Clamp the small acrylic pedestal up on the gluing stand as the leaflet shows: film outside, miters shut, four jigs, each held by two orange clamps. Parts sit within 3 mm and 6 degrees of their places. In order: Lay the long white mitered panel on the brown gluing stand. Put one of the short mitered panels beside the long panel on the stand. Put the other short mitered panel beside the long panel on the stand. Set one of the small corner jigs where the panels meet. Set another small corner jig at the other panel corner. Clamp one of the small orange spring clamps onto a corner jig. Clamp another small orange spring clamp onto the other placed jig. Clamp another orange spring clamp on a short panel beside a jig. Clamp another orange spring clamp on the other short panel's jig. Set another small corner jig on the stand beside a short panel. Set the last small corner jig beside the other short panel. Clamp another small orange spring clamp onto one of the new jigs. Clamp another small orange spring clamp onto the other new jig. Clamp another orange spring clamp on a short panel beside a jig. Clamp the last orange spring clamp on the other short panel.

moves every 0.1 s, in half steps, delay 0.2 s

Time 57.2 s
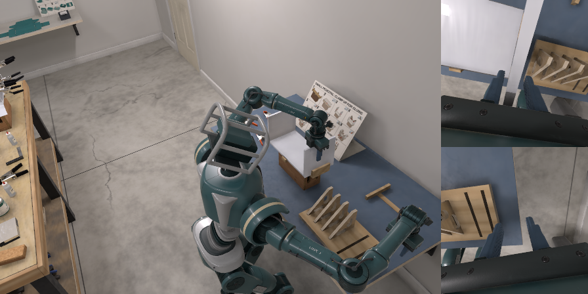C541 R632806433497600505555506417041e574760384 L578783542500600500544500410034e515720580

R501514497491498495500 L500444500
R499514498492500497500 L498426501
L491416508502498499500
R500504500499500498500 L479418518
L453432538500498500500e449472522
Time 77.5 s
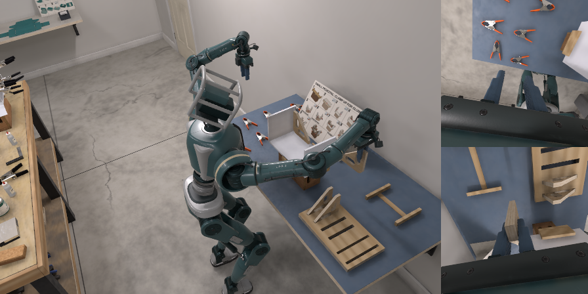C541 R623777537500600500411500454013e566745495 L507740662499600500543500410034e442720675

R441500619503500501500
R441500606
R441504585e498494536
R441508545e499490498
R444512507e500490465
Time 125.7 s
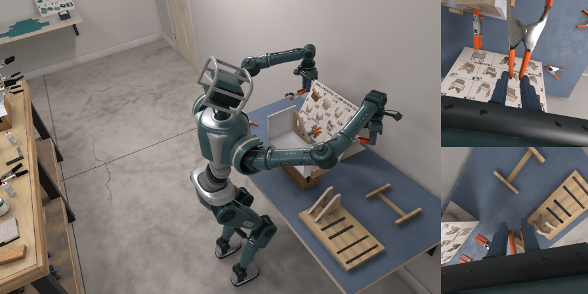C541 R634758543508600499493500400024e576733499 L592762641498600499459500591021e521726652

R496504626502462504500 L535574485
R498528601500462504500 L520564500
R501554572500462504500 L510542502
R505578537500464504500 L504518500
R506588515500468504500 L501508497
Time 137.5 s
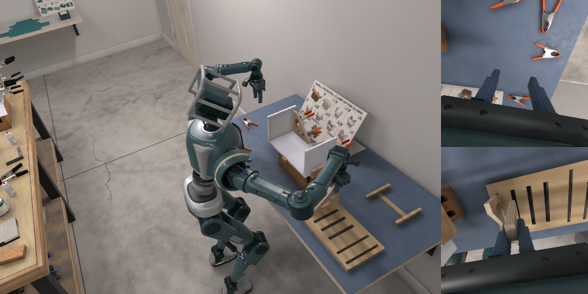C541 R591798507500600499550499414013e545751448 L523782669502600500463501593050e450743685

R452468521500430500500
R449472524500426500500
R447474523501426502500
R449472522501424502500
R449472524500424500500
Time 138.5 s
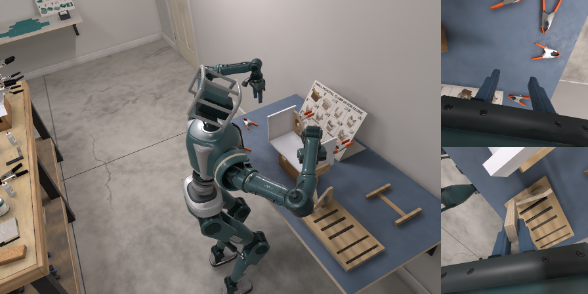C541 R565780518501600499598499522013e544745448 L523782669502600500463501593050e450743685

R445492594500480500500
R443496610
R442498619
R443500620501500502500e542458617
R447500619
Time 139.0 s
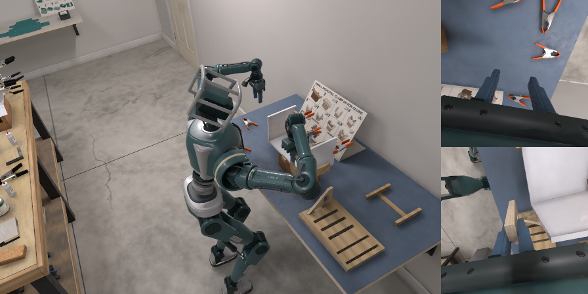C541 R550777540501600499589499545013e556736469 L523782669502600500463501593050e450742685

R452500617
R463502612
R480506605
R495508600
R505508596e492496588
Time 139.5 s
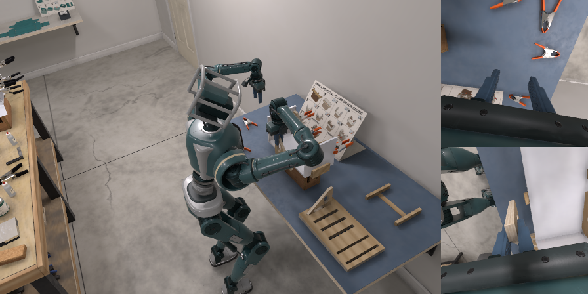C541 R538778569501600499589500545013e561729501 L523783669502600500463501593050e450742685

R507508591e489498581
R507508582e488502573
R508506564e489504555
R508504543
R504502520
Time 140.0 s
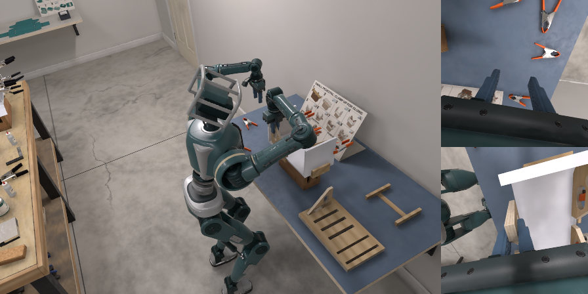C541 R537780593500600499589500545013e558729522 L523782669502600500463501593050e450742685

hold
hold
hold
hold
R499502503
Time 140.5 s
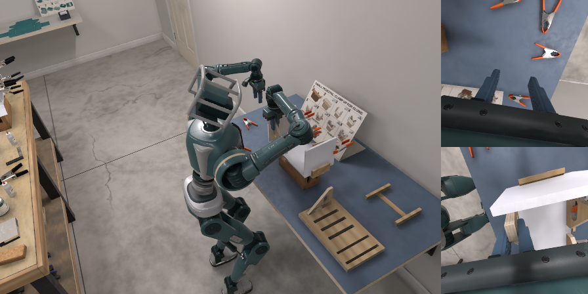C541 R538780597501600500589500545013e558729524 L523782669502600500463501593050e450742685

R498506505
R496512511
R495516513499500498500
R495514513
R494512511
R494510507
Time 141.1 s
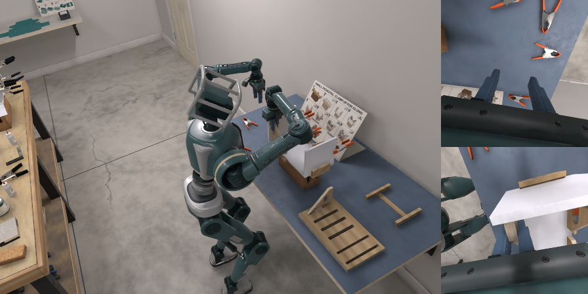C541 R537783599501600499589499545013e557730527 L523782669502600500463501593050e450742685

R497508503
hold
R501502502
hold
R500502500500498500517
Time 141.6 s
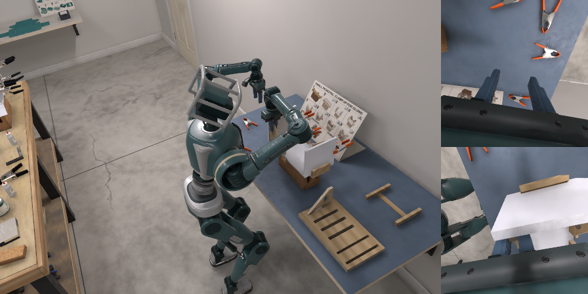C541 R536785600501600499589499545013e557731528 L523782669502600500463501593050e450742685

R500500500
R500500500500500500500
hold
hold
hold
R503488497
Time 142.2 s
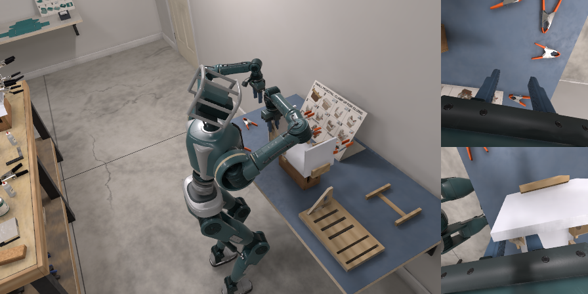C541 R536785600501600499589499545030e557731528 L523782669502600500463501593050e450742685

R506472489
R510448474500504500500
R512434458500508500510
R517430434500516500500
R521434412501526502500
R526440395501536502500
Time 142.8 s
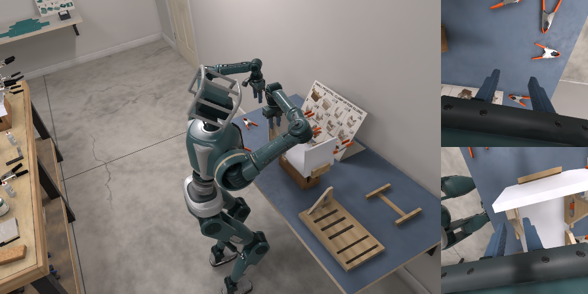C541 R539772591502600499592499540040e557725519 L523783669502600500463501593050e450742685

R530448382498540501500e496478384
R536464377498542501500e491490379
R544476376498542501500e488504377
R552490377499542503500e483518381
R556498378499542503500e479528385
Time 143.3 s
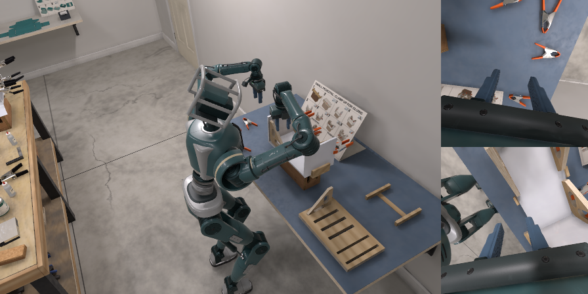C541 R548760561501600499600499505040e557722488 L523782669502600500463501593050e450742685

R560502378498544501500e473532392
R560504378498544501500e467536399
R559512385498542501500e464538413
R558524398498542501500e468542427
R558548427497544499500e478538449
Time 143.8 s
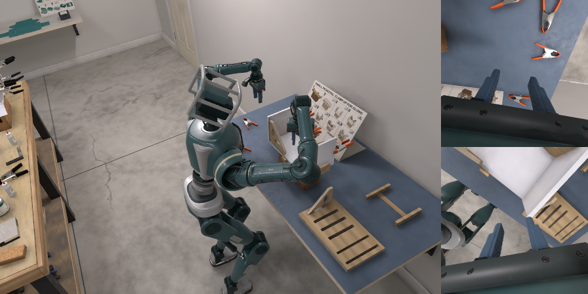C541 R562760533500600500596500471040e549731461 L523782669502600500463501593050e450742685

R554574453497544499500
R550596479498544501500
R549606492500542500500
R549612496499542498500
R547612497499542498500
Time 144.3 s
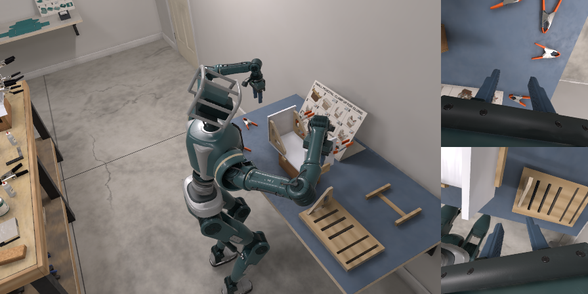C541 R577780520499600500575500434040e547741452 L523782669502600500463501593050e450742685

R544608496500542500500e511528504
R540598498500538500500e513524510
R532576499499528498500e509518507
R522552499501518497500
R511524500501510497500
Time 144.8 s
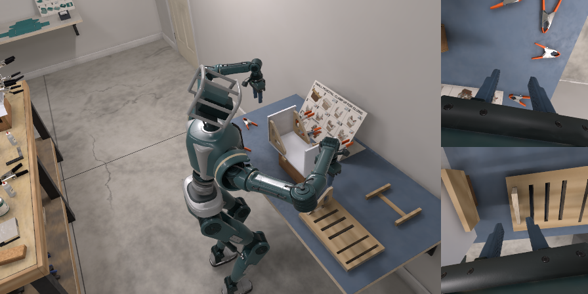C541 R587804519499600499550500413040e550749454 L523782669502600500463501593050e450742685

hold
hold
R501508502500498500494
R503520503
R503536503
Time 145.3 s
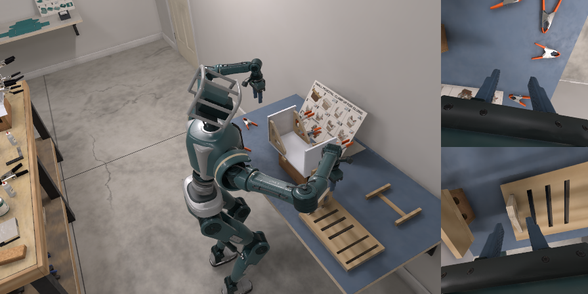C541 R589809519500600500545500410040e550750454 L523782669502600500463501593050e450742685

R502548504497500499492
R502554504
R501554502
R500542500
R499528498
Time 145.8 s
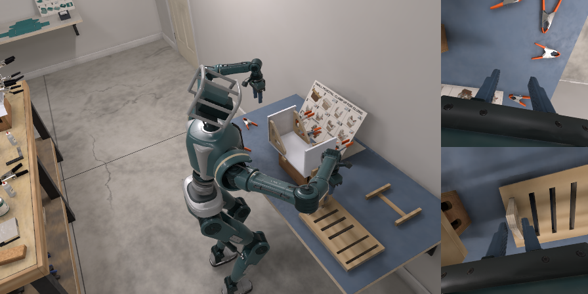C541 R590822520500600499545499411026e552754456 L523783669502600500463501593050e450742685

R500512500
hold
hold
R500500500500500500474
hold
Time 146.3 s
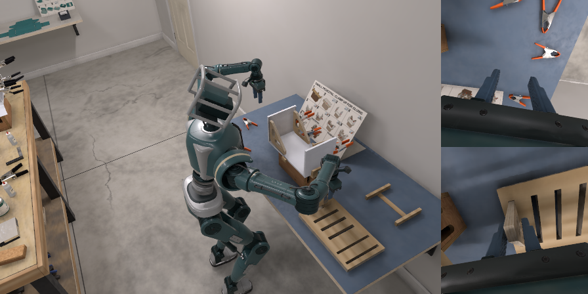C541 R590825520500600499545499411026e552755456 L523782669502600500463501593050e450742685

hold
hold
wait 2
R502488499
R500472500
R497448499
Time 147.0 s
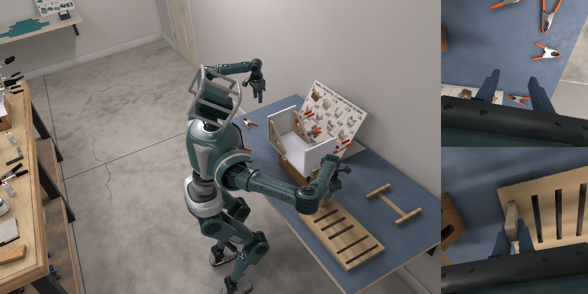C541 R590825520500600499545499411013e552755456 L523783669502600500463501593050e450742685

R492430497e489470490
R482408493
R468398488
R457394482501504502500
R453396481501510502500
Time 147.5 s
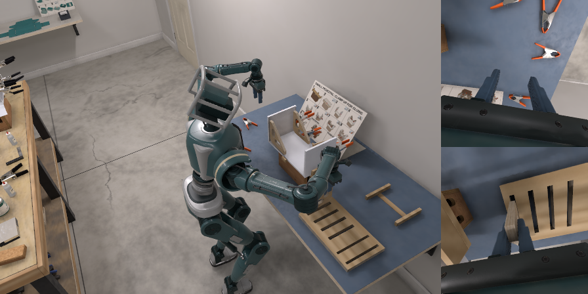C541 R586805518501600499545498411013e549748453 L523783669502600500463501593050e450743685

R453416488501528502500
R458440494501546502500
R464464502499562503500
R468476507499572503500e495482498
R469480509501576502500
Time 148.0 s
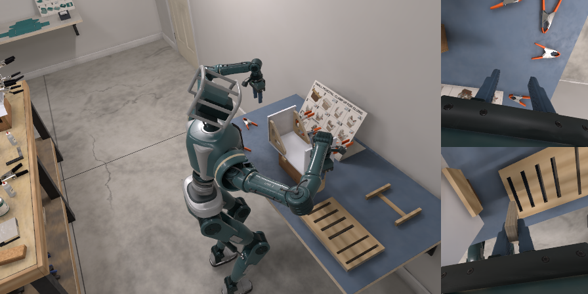C541 R576786515501600500522499402013e543744448 L523782669502600500463501593050e450743685

R469480509501578502500
R469482509501578502500
R469482509501578502500
R469482509501578502500
R468482512501576502500e494480502
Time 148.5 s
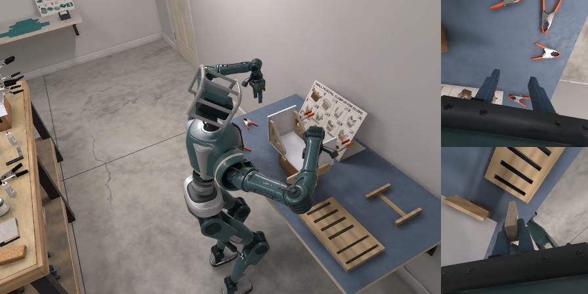C541 R568781517500600500454500411013e542741447 L523783669502600500463501593050e450742685

R464484527499566503500
R459486546499552503500
R452492575501532502500
R451496598500516500500
R465502600500506500500
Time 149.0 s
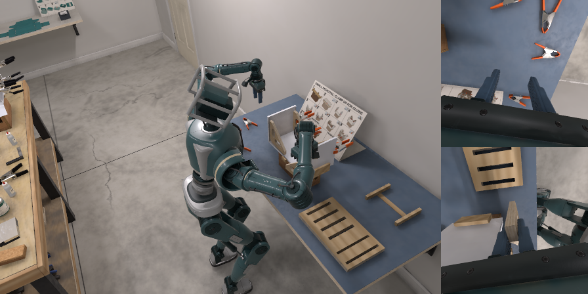C541 R558777525500600500413500451013e545734453 L523782669502600500463501593050e450742685

R489504590e534466579
R523510564e525484559
R550514539e520502537
R553512523e516508521
R542508510
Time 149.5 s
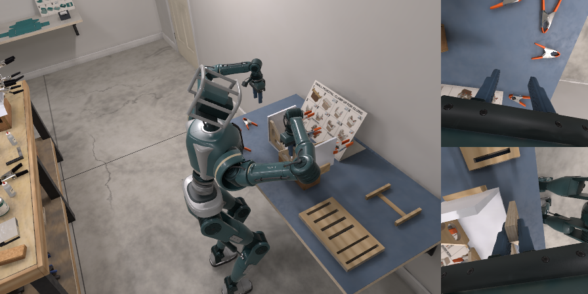C541 R555779546500600499411500455013e554727471 L523783669502600500463501593050e450742685

R521504504
R507502501
hold
hold
R500502496
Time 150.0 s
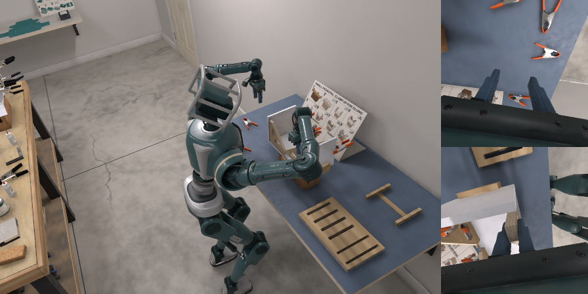C541 R562780548500600500411500455013e555728473 L523782669502600500463501593050e450742685

R503506492
R507510486
R508512483497498499500
R508512483
R507512486
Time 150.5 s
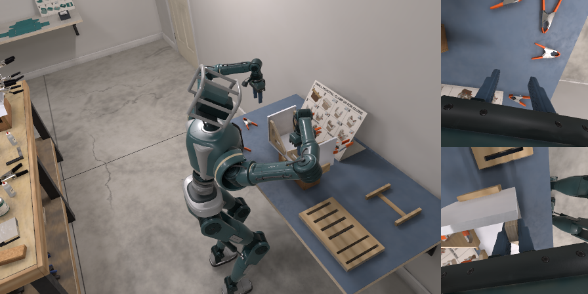C541 R563782546500600499411500455013e555730471 L523782669502600500463501593050e450742685

R507510491
R504506494
R503504497
R501504497
hold
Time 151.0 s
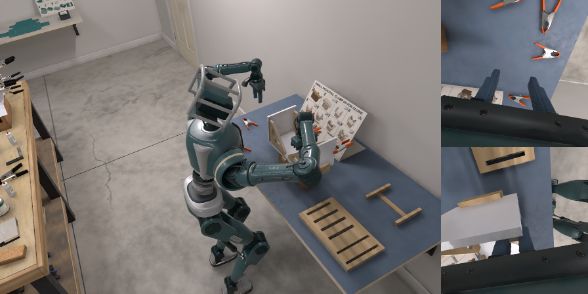C541 R565784544501600499411500454013e555731470 L523783669502600500463501593050e450742685

R501502497500500500517
hold
hold
hold
hold
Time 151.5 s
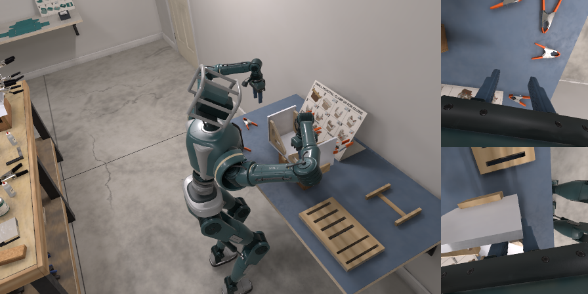C541 R565785544501600499411500454030e555731469 L523782669502600500463501593050e450742685

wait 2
R500488500 L502500480500490500529
R500470500 L504500455500478500500
R501446497503498501500 L509498420500462500500
R505426496503496501540 L510498393499450503500e545464487
R511414491500486500540 L510500378497444503500e555452481
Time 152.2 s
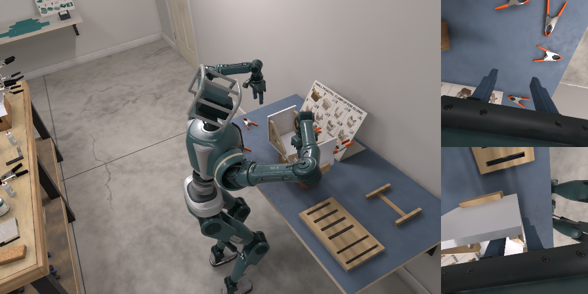C541 R565781544501600499411500454030e554729469 L524782663502600500453501588066e453740685

R514412487500478500540 L512500382499444503500
R514426487500476500539 L509500405498454501500
R510450489500480500500 L507500436498468501500
R506476493 L502500469498484501500
R503492497500496500500
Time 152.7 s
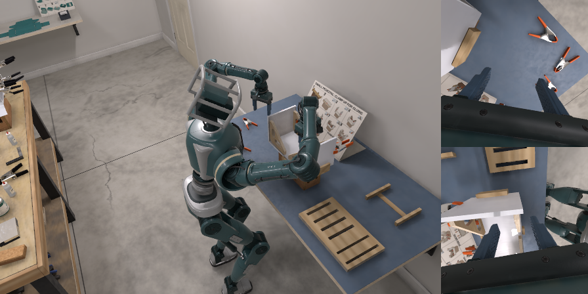C541 R568760541500600500419500441064e551724470 L526782635500600499419500559079e467730680

hold
hold
B500500501
B500503507
B500508520
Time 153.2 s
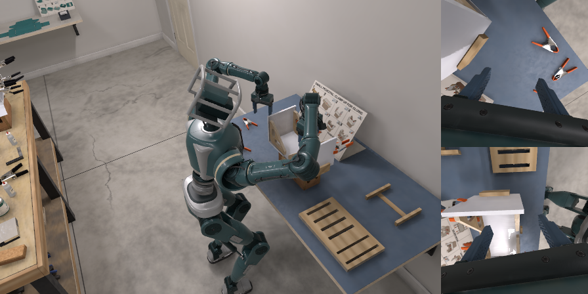C541 R568758540500600500421500439080e551724470 L526782633499600499417500555079e467730680

L501500502 B500514535
R498500505 B499519549
B499523560
B499526568
B499528573
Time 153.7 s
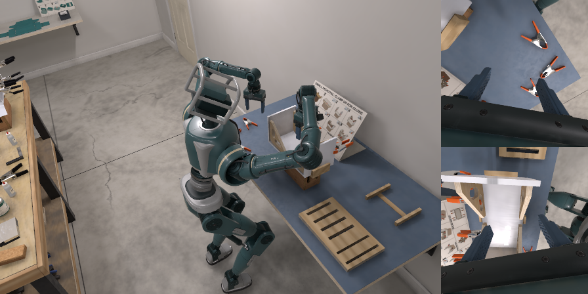C541 R565758567500600500432500427080e559724490 L509782651500600499409500541079e447730687

B498529576
B498528575
B498526571
B499524564
B499520554
